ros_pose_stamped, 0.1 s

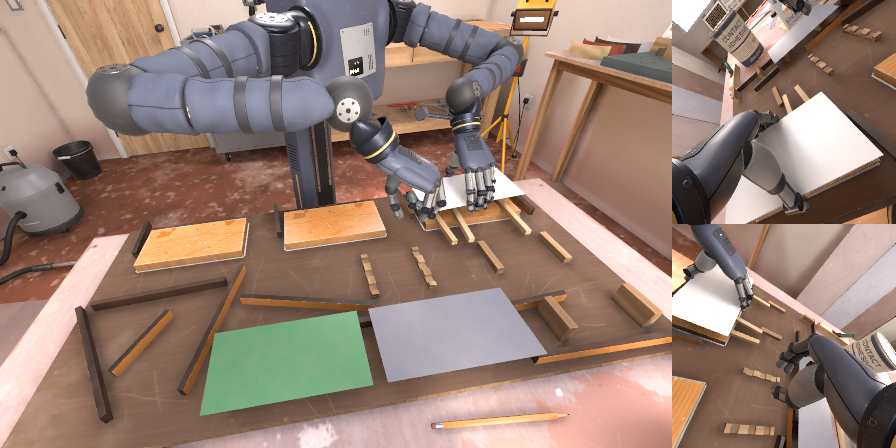R 457 -275 150, 0 0 -100, 80 59 0, 24, tips 15 27 124, 24 66 125, 6 66 125, -10 40 66, -21 39 60. L 453 -32 61, -1 0 -100, -78 63 1, 96, tips 15 20 118, 21 -112 121, 4 -108 124, -13 -110 120, -28 -102 104. Base. Camera 669 -673 482, -55 55 -63, 74 67 -6
right_pose: {position: {x: 0.4573, y: -0.2753, z: 0.1496}, orientation: {x: 0.450, y: 0.893, z: 0.001, w: 0.002}}
right_gripper: {position: 0.0244}
right_thumb: {thumb_x: 0.0147, thumb_y: 0.0269, thumb_z: 0.1243}
right_index: {index_x: 0.0241, index_y: 0.0664, index_z: 0.1254}
right_middle: {middle_x: 0.0059, middle_y: 0.0662, middle_z: 0.1254}
right_ring: {ring_x: -0.0099, ring_y: 0.0400, ring_z: 0.0659}
right_little: {little_x: -0.0211, little_y: 0.0395, little_z: 0.0595}
left_pose: {position: {x: 0.4526, y: -0.0322, z: 0.0607}, orientation: {x: 0.429, y: -0.903, z: -0.002, w: 0.004}}
left_gripper: {position: 0.0960}
left_thumb: {thumb_x: 0.0152, thumb_y: 0.0201, thumb_z: 0.1178}
left_index: {index_x: 0.0212, index_y: -0.1124, index_z: 0.1209}
left_middle: {middle_x: 0.0043, middle_y: -0.1075, middle_z: 0.1238}
left_ring: {ring_x: -0.0131, ring_y: -0.1098, ring_z: 0.1199}
left_little: {little_x: -0.0279, little_y: -0.1017, little_z: 0.1038}
base: {forward: 0.0000, left: 0.0000, turn_left: 0.000}

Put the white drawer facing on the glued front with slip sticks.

right_pose: {position: {x: 0.4572, y: -0.2752, z: 0.1496}, orientation: {x: 0.450, y: 0.893, z: 0.001, w: 0.002}}
right_thumb: {thumb_x: 0.0149, thumb_y: 0.0266, thumb_z: 0.1244}
right_middle: {middle_x: 0.0060, middle_y: 0.0662, middle_z: 0.1254}
right_ring: {ring_x: -0.0099, ring_y: 0.0400, ring_z: 0.0661}
right_little: {little_x: -0.0215, little_y: 0.0393, little_z: 0.0589}
left_pose: {position: {x: 0.4527, y: -0.0324, z: 0.0583}, orientation: {x: 0.427, y: -0.904, z: 0.002, w: 0.005}}
left_thumb: {thumb_x: 0.0136, thumb_y: 0.0159, thumb_z: 0.1191}
left_index: {index_x: 0.0207, index_y: -0.1028, index_z: 0.1243}
left_middle: {middle_x: 0.0043, middle_y: -0.1065, middle_z: 0.1233}
left_ring: {ring_x: -0.0130, ring_y: -0.1066, ring_z: 0.1209}
left_little: {little_x: -0.0283, little_y: -0.1029, little_z: 0.1031}
